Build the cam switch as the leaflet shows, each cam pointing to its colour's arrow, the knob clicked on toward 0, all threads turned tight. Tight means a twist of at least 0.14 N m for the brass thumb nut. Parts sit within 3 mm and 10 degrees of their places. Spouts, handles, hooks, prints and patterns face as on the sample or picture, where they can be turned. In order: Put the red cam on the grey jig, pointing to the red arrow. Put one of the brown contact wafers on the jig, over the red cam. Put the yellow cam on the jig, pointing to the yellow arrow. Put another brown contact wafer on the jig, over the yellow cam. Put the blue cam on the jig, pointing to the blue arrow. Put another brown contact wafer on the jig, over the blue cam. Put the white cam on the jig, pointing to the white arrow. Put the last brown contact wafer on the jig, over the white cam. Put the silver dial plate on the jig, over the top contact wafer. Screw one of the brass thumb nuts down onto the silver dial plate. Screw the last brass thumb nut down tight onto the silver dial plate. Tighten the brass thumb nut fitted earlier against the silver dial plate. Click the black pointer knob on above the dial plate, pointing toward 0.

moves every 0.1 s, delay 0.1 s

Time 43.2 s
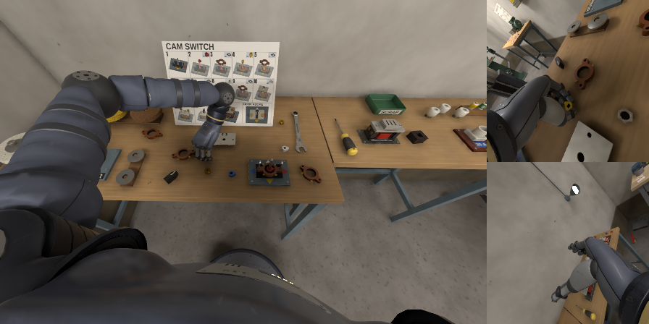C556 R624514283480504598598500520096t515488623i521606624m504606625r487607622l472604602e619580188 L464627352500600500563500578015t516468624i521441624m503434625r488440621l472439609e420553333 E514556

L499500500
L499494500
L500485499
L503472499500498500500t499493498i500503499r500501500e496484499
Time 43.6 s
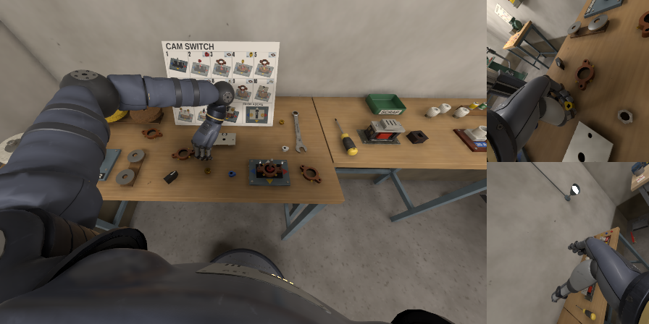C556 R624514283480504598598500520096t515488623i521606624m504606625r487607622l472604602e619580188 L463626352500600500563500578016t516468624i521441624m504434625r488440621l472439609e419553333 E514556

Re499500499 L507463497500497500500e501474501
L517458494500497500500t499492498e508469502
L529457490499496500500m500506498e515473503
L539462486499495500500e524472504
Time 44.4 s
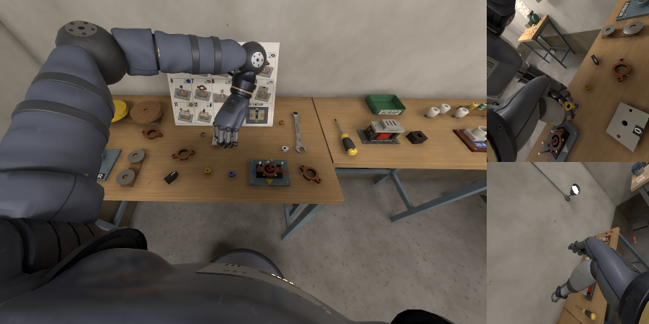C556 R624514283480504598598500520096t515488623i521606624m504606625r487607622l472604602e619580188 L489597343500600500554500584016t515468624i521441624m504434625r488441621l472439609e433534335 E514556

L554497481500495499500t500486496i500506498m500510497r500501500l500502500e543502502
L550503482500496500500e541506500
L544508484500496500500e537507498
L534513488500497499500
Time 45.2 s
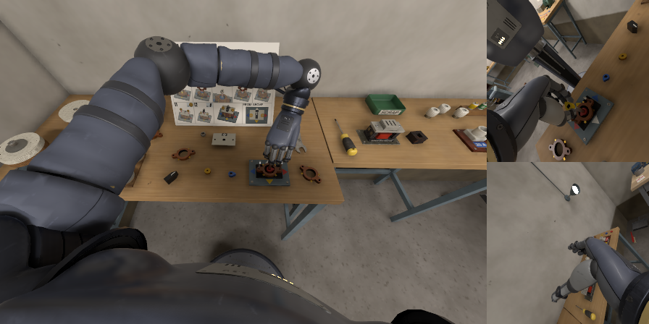C556 R624514283480504598598500520096t515488623i521606624m504606625r487607622l472604602e619580188 L520604332500600499545500589015t515468624i521442624m503434626r488442621l472441609e461539335 E514556

hold
hold
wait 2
L499501500500499500500
L499502499499497500500
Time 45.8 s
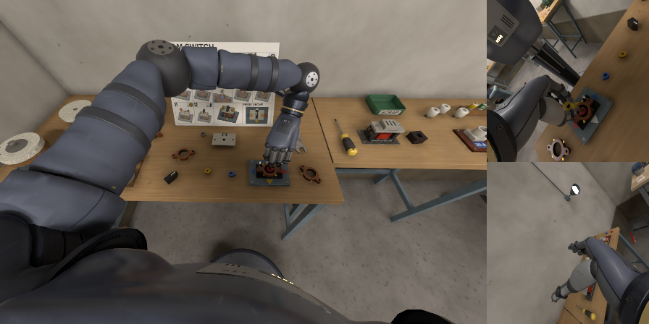C556 R624514283480504598598500520096t515488623i521606624m504606625r487607622l472604602e619580188 L520605332501600499545500589015t515468624i521442624m503434626r488442621l472441609e461541335 E514556

L499504499499497499500
L499505500500497499500
L499505500
L500504500
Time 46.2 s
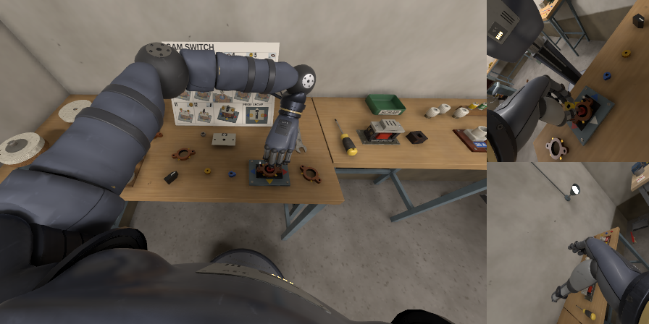C556 R624514283480504598598500520096t515488623i521606624m504606625r487607622l472604602e619580188 L520607331502600499541500591015t515468624i521442624m503434626r488442621l472441609e460542335 E514556

hold
Lm501510496
hold
hold
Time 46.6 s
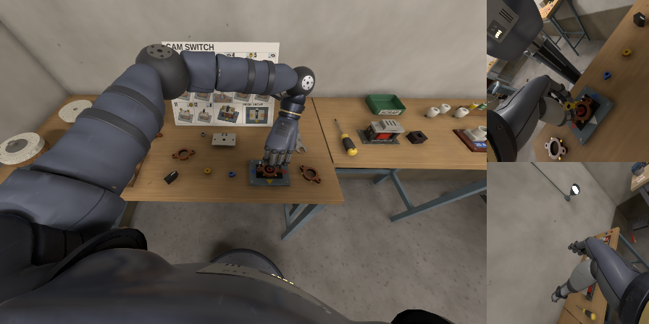C556 R624514283480504598598500520096t515488623i521606624m504606625r487607622l472604602e619580188 L520608331502600499541500591015t515468624i521442624m503434626r488442621l472441609e460543335 E514556

L500504500e503500500
L500509500e503503500
L500516500e503507500
L500521500e502511500
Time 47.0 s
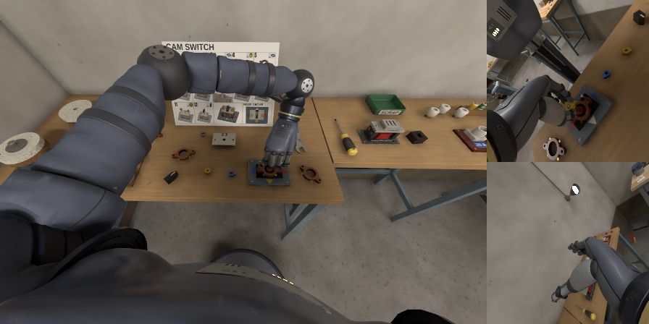C556 R624514283480504598598500520096t515488623i521606624m504606625r487607622l472604602e619580188 L520610331501600499541500591015t515468624i521442624m503435626r488442621l472441609e460543335 E514556

L500522500e503512500
L500519500e504509500
L500514500e503506500
L500507500e501506500
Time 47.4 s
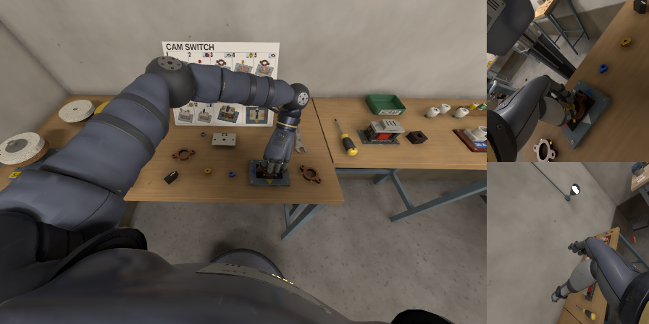C556 R624514283480504598598500520096t515488623i521606624m504606625r487607622l472604602e619580188 L520619331501600499541501591015t515468624i521442624m503435626r488442621l472441609e462547335 E514556

L500502500e500503500
hold
hold
hold
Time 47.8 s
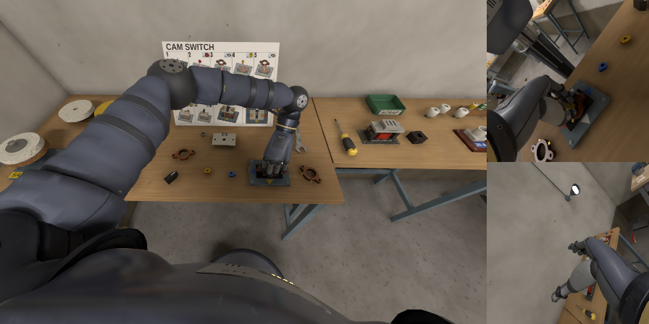C556 R624514283480504598598500520096t515488623i521606624m504606625r487607622l472604602e619580188 L520620331502600499541500591015t515468624i521442624m503435626r488442621l472441609e462549335 E514556

L500501500t500489497i499504499m501508497
Lt500496499i500501500m500503499
Lt500501500i500499500m500499500r500499500l500499500
Lt500502500i500498500m500498500r500497500l500497500
Lt500503500i500497500m500497500r500496500l500496500
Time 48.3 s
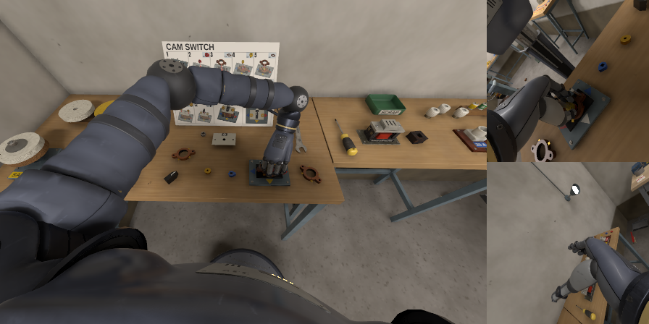C556 R624514283480504598598500520096t515488623i521606624m504606625r487607622l472604602e619580188 L520620331502600499541500591018t515470624i521441625m503433626r488442621l472440609e462549335 E514556

Lt500504500i500496500m500496500r500495500l500495500
Lt500510500i500490500m500492500r500488500l499487500
Lt500511500m500492499l500489500
Lt500510500i500493501m501493500
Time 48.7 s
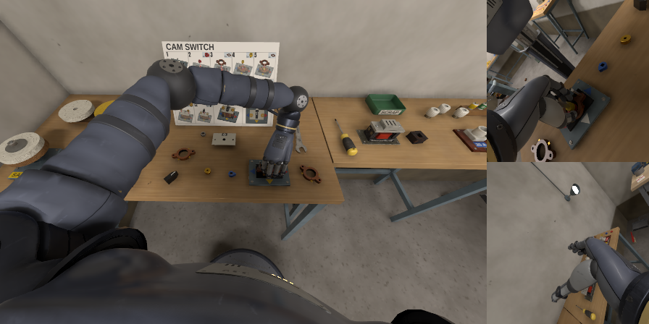C556 R624514283480504598598500520096t515488623i521606624m504606625r487607622l472604602e619580188 L520620331502600499541500591031t515476624i521433625m503427625r488432621l472430609e462549335 E514556

L500498500t500502500m501500500
L500491500t500498500m500504500
L499481500i500499500
L499468500e497482501
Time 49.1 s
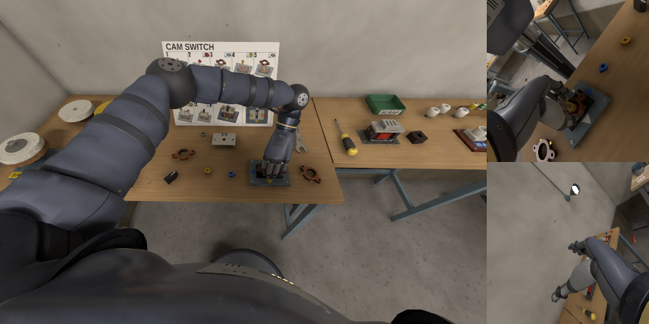C556 R624514283480504598598500520096t515488623i521606624m504606625r487607622l472604602e619580188 L520618331502600499541500591038t515480624i521428626m504426625r488427621l472426609e462548335 E514556

L498460500t500505500i500494500m500495500r500494500l500493500e493476500
L492462501502498499500t500514500i500485500m500486500r500485500l500485500e485477501
L481470503506495498500l501488500e471478502
L465478507514491494500t500509500m500492500l501495500e445472500
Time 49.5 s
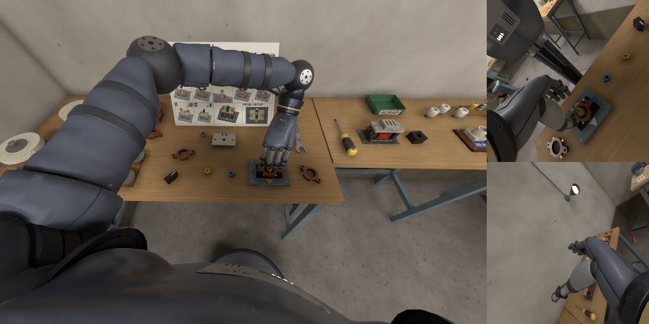C556 R624514283480504598598500520096t515488623i521606624m504606625r487607622l472604602e618580188 L518602332503600502539498592055t515488624i521418626m504418625r488417621l472414610e457539336 E514556

L451486509521489489500l500498500e423471494
L442492509525488486500
L440495509525488486500
L440499509520488487500e415500468
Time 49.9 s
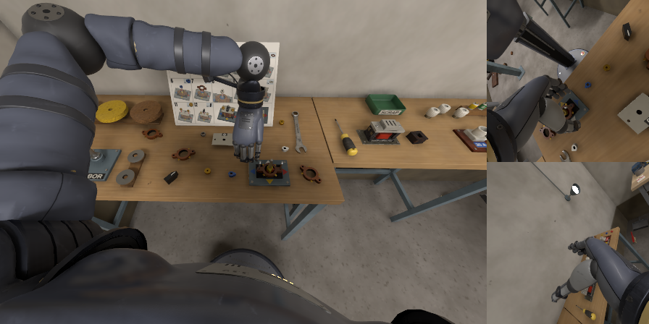C556 R624514283480504598598500520096t515488623i521606624m504606625r487607622l472604602e619580188 L497597337516592535520462590066t515494624i521413625m504413625r488413621l472411609e428528333 E514556

L440503511512488488500e421509461
L440506514501489492500e437516462
L440508516491489497500e455517468
L442511517481488502500e474514480
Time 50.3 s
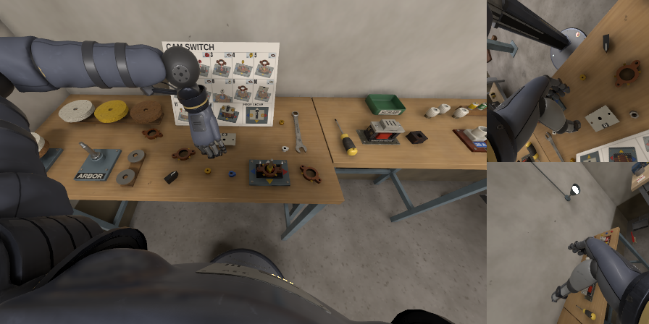C556 R624514283480504598598500520096t515488623i521606624m504606625r487607622l472604602e619580188 L471598343522584549498450587066t515494624i521413625m504413625r488413621l472411609e394531318 E514556

L446515518475488506500e492512495
L452521517472488508500e505511507
L460526515473489509500e514511515
L471528511479491508500e516512516
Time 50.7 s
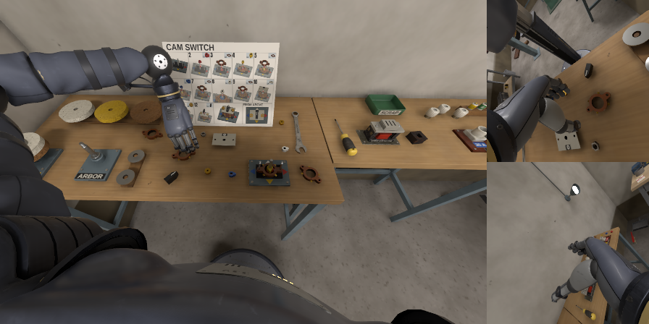C556 R624514283480504598598500520096t515488623i521606624m504606625r487607622l472604602e619580188 L450604349510597523485479597066t515494624i521413625m504413625r488413621l472411609e388537313 E514556

L482527507486493506500e514511513
L492522503493495503500
L498515501498497502500
L500508500
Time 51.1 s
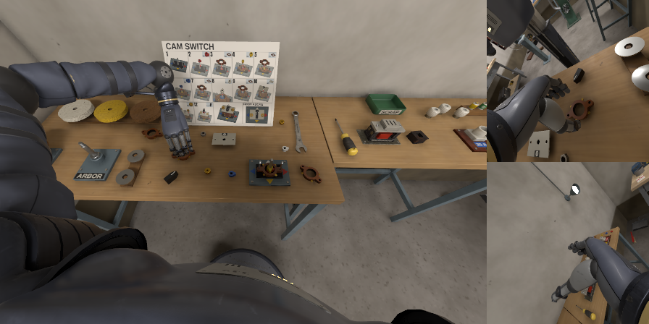C556 R624514283480504598598500520096t515488623i521606624m504606625r487607622l472604602e619580188 L441616351501600500475501597066t515494624i521413625m504413625r488413621l472411609e393542318 E514556

hold
hold
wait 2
L500503500
L500508500
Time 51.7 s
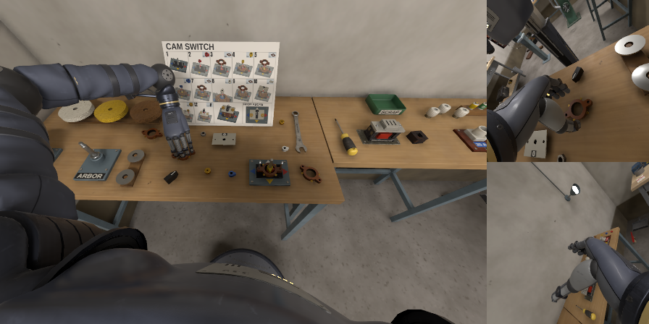C556 R624514283480504598598500520096t515488623i521606624m504606625r487607622l472604602e619580188 L441617351500600500474500597066t515494624i521413625m504413625r488413621l472411609e394543319 E514556

L500513499
L500516500
L500516500
L500515500t500494500i500504500m500504500r500505500l500503500
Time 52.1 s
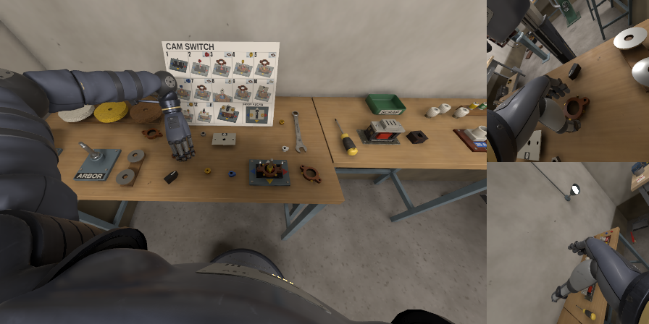C556 R624514283480504598598500520096t515488623i521606624m504606625r487607622l472604602e619580188 L441622351500600500474500597066t515494624i521413625m504413625r488413621l472411609e394545320 E514556

L500511500t500487500i500512500m500512500r500512500l500510500
L500507500i500512500
Lt500495500i500502500m500501500r500505500
Lt500491499i499504499m500500499r500502500l500502499
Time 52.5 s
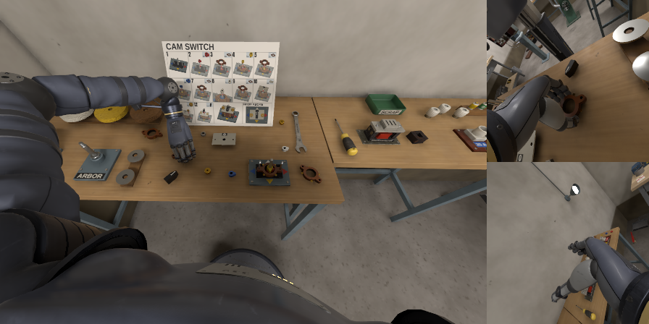C556 R624514283480504598598500520096t515488623i521606624m504606625r487607622l472604602e619580188 L441627351500600500474500597047t515484624i521422626m504422625r488424621l472421610e395547321 E514556

Lt501484498i499507499m500502499
Lm500505499
Lt501484497i500510499m501507499r500504500l500503500
Li500511499m501508499
Ll500503500
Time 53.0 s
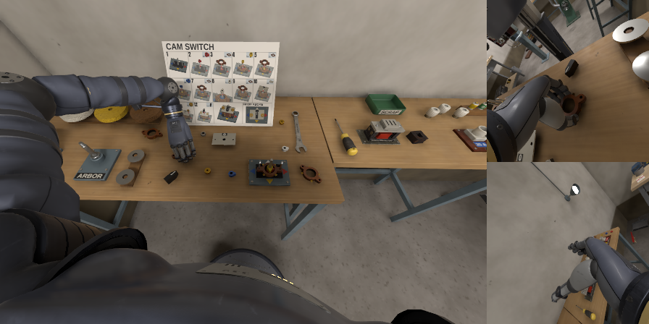C556 R624514283480504598598500520096t515488623i521606624m504606625r487607622l472604602e619580188 L441627351500600500474500597044t516481624i521422625m504422625r488425621l472425609e395547321 E514556

Lt500484497m500507499
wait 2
L499494500e499495499
L500484500500501500500e497490497
L505470499500502500500e497486497
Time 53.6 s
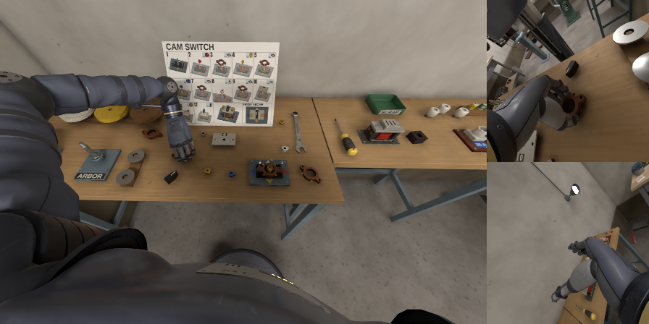C556 R624514283480504598598500520096t515488623i521606624m504606625r487607622l472604602e619580188 L441626351500600500474500597044t516482624i521423625m504422625r488426622l472426609e395547320 E514556

L511461497500503500500e499483498
L525457494500504500500
L538460491500504500500
L548466489500505500500
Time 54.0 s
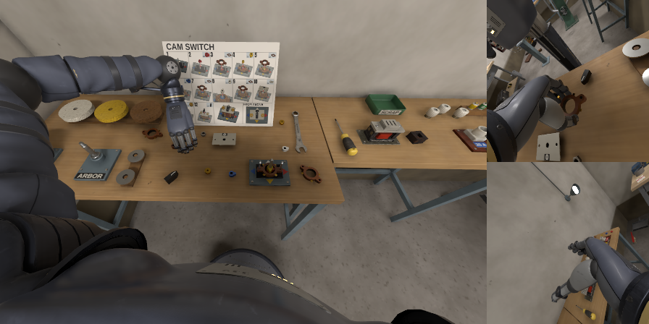C556 R624514283480504598598500520096t515488623i521606624m504606625r487607622l472604602e619580188 L449609349500600500479500598044t516482624i521423625m504422625r488426622l472426609e396540320 E514556

L552474487500505500500e528485516
L556480486500505500500e534487518
L558485486500505500500e538491518
L559490486500505499500e543494518
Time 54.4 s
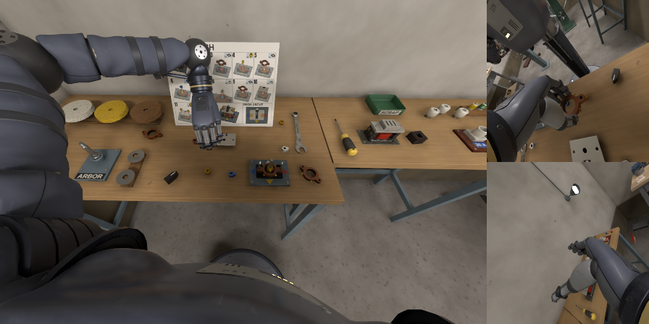C556 R624514283480504598598500520096t515488623i521606624m504606625r487607622l472604602e619580188 L472598344499600501487499599044t516482624i521423625m504422625r488426622l472426609e407534326 E514556

L558493486499505499500e545496516
L559497486500505499500e548499514
L558501486500505500500e550501511
L555505486500505500500e550504508
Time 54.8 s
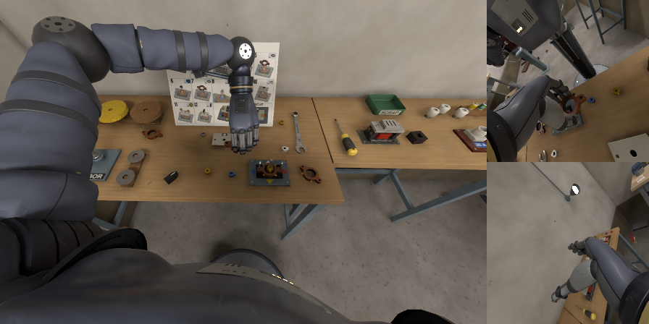C556 R624514283480504598598500520096t515488623i521606624m504606625r487607622l472604602e619580187 L497596337500600500495500600044t515482624i521423625m504422625r488426622l472426609e427532333 E514556

L550508488500504499500e547506505
L540512490500504499500e539507502
L529515493500503499500
L516515496
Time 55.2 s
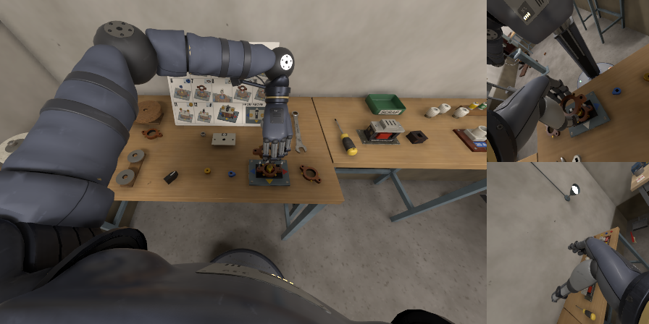C556 R624514283480504598598500520096t515488623i521606624m504606625r487607622l472604602e619580188 L517600332500600500501500600044t515482624i521423625m504422625r488426622l472426609e447534336 E514556

L506513498500501500500
L501508499
hold
L499500500501500499500
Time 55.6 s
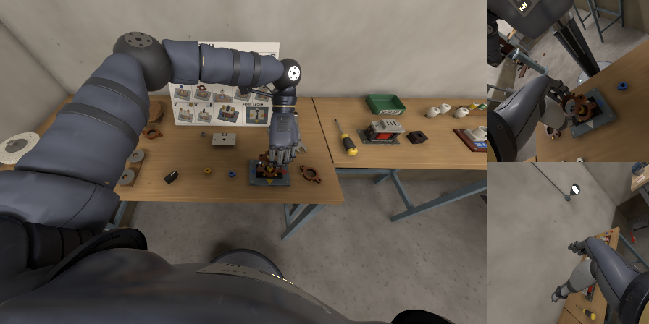C556 R624514283480504598598500520096t515488623i521606624m504606625r487607622l472604602e619580188 L521605331500600500502500600044t515482624i521423625m504422625r488426622l472426609e453538336 E514556

hold
hold
hold
hold
L500503500
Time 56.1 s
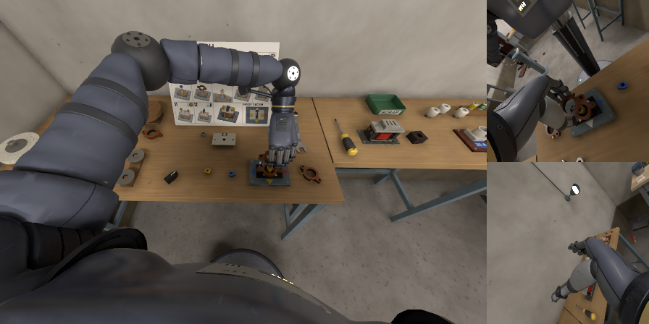C556 R624514283480504598598500520096t515488623i521606624m504606625r487607622l472604602e619580188 L520605331500600501502499600044t515482624i521423625m504422625r488426622l472426609e452538336 E514556

L500506500
L500510500
L499512500t499483497
L499511500
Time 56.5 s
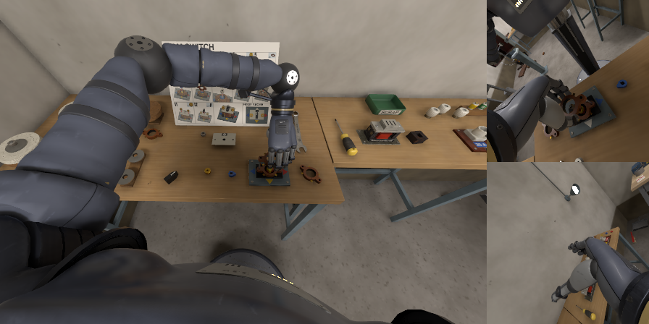C556 R624514283480504598598500520096t515488623i521606624m504606625r487607622l472604602e619580188 L520608332500600501502499600044t515482624i521423625m504422625r488426622l472426609e452540336 E514556

L500508500
L500504500
hold
hold
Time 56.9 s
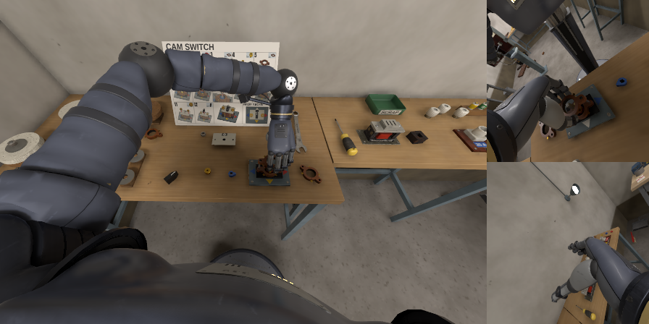C556 R624514283480504598598500520096t515488623i521606624m504606625r487607622l472604602e619580188 L520611331500600501502499600044t515482624i521423625m504422625r488426622l472426609e452542336 E514556

L500503500
L500507500e502501500
L500512500e503503500
L500515500t501484497i499508499m500506499e501508500
L500516500e501510500
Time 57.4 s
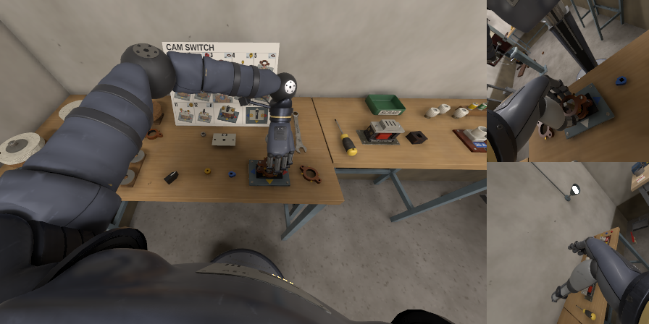C556 R624514283480504598598500520096t515488623i521606624m504606625r487607622l472604602e619580188 L520614331500600501502499600044t515482624i521423625m504422625r488426622l472426609e453543336 E514556

L500514500e503507500
L500509500
L500505500
hold
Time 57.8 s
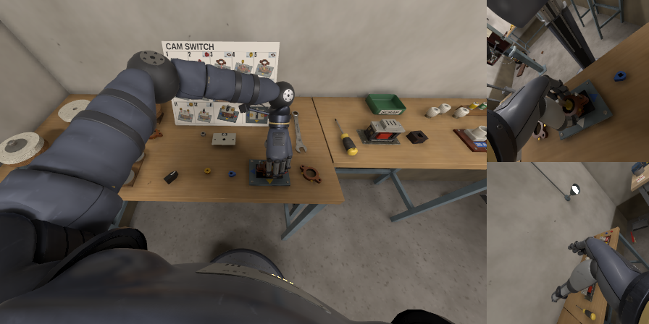C556 R624514283480504598598500520096t515488623i521606624m504606625r487607622l472604602e619580188 L520619332500600501502499600044t515482624i521423625m503422625r488426622l472426609e454546336 E514556

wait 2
L500501500t500492499i500504500m500503500r500501500
Lt499500500i500501500m500501500r500501500
Lt500502500i500499500m500499500r500498500l500498500
Lt500502500i500497500m500497500r500497500l500497500
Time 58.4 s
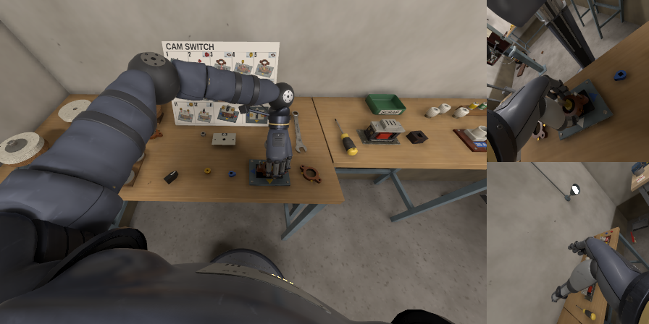C556 R624514283480504598598500520096t515488623i521606624m504606625r487607622l472604602e619580188 L520620332500600501502499600046t515483625i521422626m503422626r487426622l472426609e454546336 E514556

Lt500503500i500496500m500496500r500495500l500495500
Lt500508500i500493500m500493500r500490500l500489500
Lt500507500i500496500m500496500r500491500l501492500
hold
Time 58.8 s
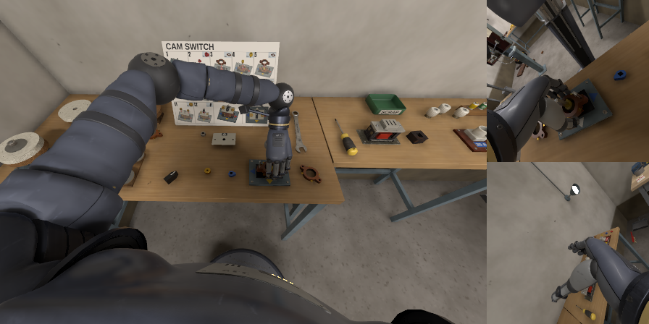C556 R624514283480504598598500520096t515488623i521606624m504606625r487607622l472604602e619580188 L520620332500600501502499600058t515489625i521416626m503416626r487418622l472417609e454546336 E514556

L500499500t500501500m501500500l500497500
L500492500
L500483500
L499472499
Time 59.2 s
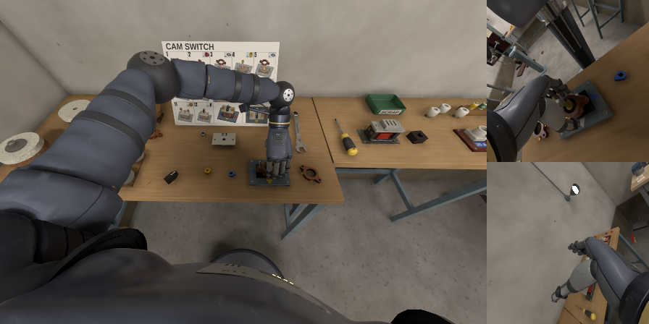C556 R624514283480504598598500520096t515488623i521606624m504606625r487607622l472604602e619580188 L520619332500600501502499600061t515491625i521415626m504415626r487415622l473412609e454546336 E514556

L498464499t500496500i500503500m500504500r500504500l500504500e494478499
L496463500500501500500t500488500i500511500m500512500r500512500l500512500e494478499
L490467499500503500500i500511500m500512500r500512500l500511500e490482499
L475476499499505500500t500499500i500501500m500501500r500506500l500505500e478485499
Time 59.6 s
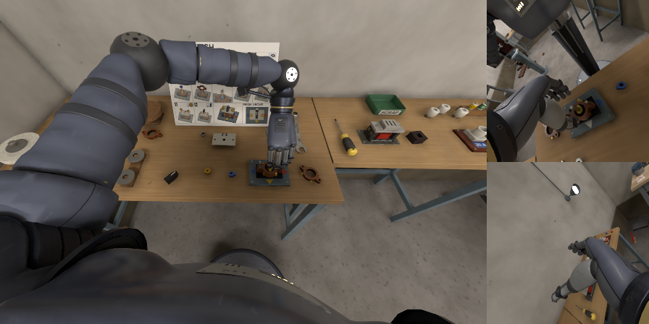C556 R624514283480504598598500520096t515488623i521606624m504606625r487607622l472604602e619580188 L519604331501600501504499600046t515484625i521422626m504423626r487422622l473421609e451538336 E514556

L459486498499508500500t501493499i500503499m500502499r500504500l500503500e466487498
L449499497500510500500t500497500i500504500m500503500r500502500
L446511496500511501500t500496500i500505500
L454523496499510501500t500496500i500503500m500502500l500501500e468509497
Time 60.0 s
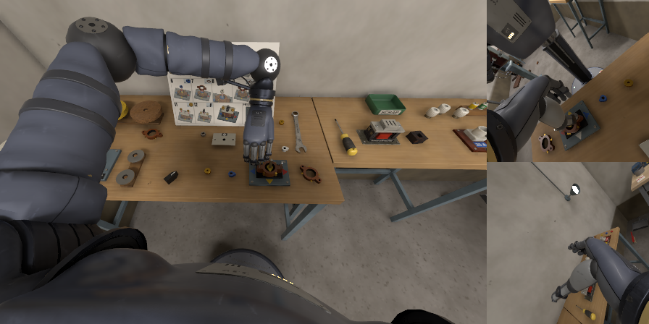C556 R624514283480504598598500520096t515488623i521606624m504606625r487607622l472604602e619580188 L501600330501600501516499599036t515478624i521427626m504427625r487428622l472425609e438533335 E514556

L465530497499509501500t500499500i500501500e479511498
L479531499500507501500e491513500
L489529500500506501500e498513501
L495523500500504500500t500501500
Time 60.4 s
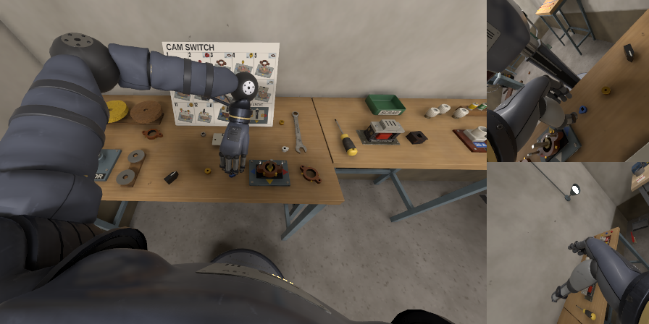C556 R624514283480504598598500520096t515488623i521606624m504606625r487607622l472604602e619580187 L488612329500600500528500596033t515477624i521429626m504428625r487428622l472426609e427538334 E514556

L499515500500502500500
L500507500
hold
hold
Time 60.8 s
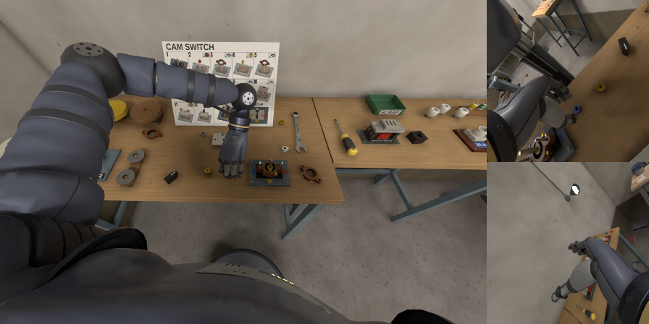C556 R624514283480504598598500520096t515488623i521606624m504606625r487607622l472604602e619580187 L487617329500600500531500595034t515478624i521429626m504428625r487428622l472426609e428542335 E514556

L500500499
hold
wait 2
L500503500500501500500
L500507500
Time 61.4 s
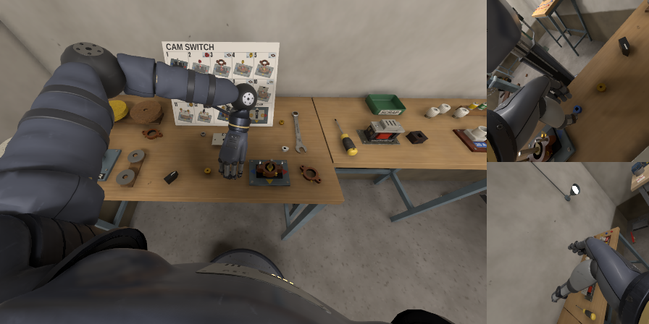C556 R624514283480504598598500520096t515488623i521606624m504606625r487607622l472604602e619580188 L487618329500600500531500595034t515478624i521429626m504428625r487428622l472426609e428542335 E514556

L500513500500502500500
L500516500500502500500
L500517500500502500500
L500515500t500496500i500505500m500504500r500504500l500504500e505506501
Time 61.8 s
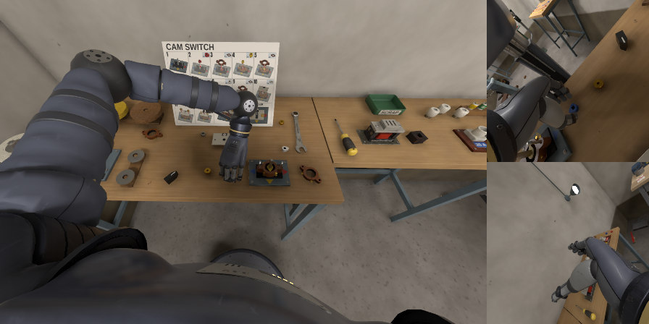C556 R624514283480504598598500520096t515488623i521606624m504606625r487607622l472604602e619580188 L487623329500600500534500594034t515478624i521429626m504428625r487428622l472426609e429545335 E514556

L500511500t500488500i500513500m500512500r500512500l500512500e504503501
L500506500t500488500m500512500r500512500l500512500
L499503500t500495500m500505500r500505500l500506500
Li500503499m500502500r500505500l500504500
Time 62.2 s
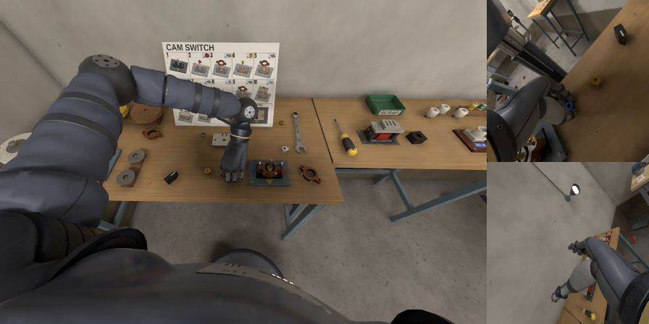C556 R624514283480504598598500520096t515488623i521606624m504606625r487607622l472604602e619580188 L487627329500600500534500594015t515469625i521439626m504439626r487439622l472437610e431547336 E514556

Lt501493498i500505498m500502499r500506500l500506500
Lt501487495i499508497m500503498
Lt502483494i499510497m500504498
Li499509497
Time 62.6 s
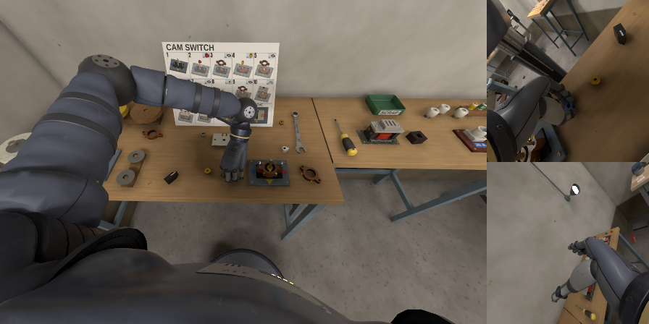C556 R624514283480504598598500520096t515488623i521606624m504606625r487607622l472604602e619580187 L487628329500600500534500594012t515467624i521441625m504439625r487445622l472443610e431547336 E514556

Lm500505498
hold
hold
L500494500
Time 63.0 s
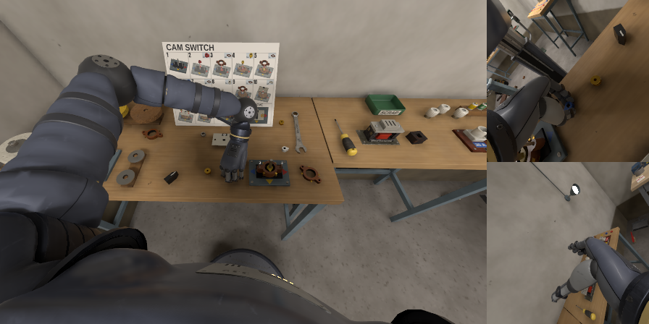C556 R624514283480504598598500520096t515488623i521606624m504606625r487607622l472604602e619580188 L487628329500600500534500594012t515467624i521441625m504439625r487445622l472444609e431547336 E514556

L500486500500499500500
L500482500500493500500t501488496
L501482500500486500500t501491498i500507498m500504499
L501482500500478500500e481489495
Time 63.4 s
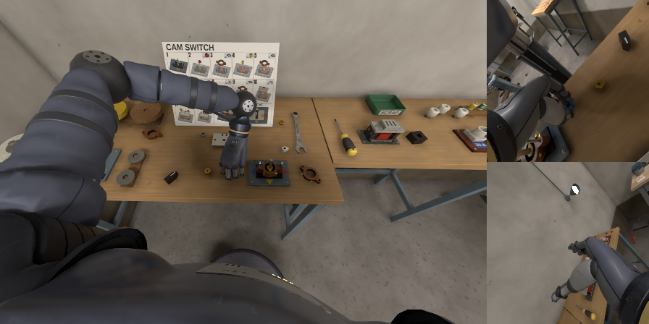C556 R624514283480504598598500520096t515488623i521606624m504606625r487607622l472604602e619580187 L487622329500600500528500596012t515467624i521440625m504439625r487445622l472444609e429545335 E514556

L502482500500471500500t501490497e476488493
L503482500500467500500e474491492
L505482500500466500500e474493491
L507482500500466500500e475491490
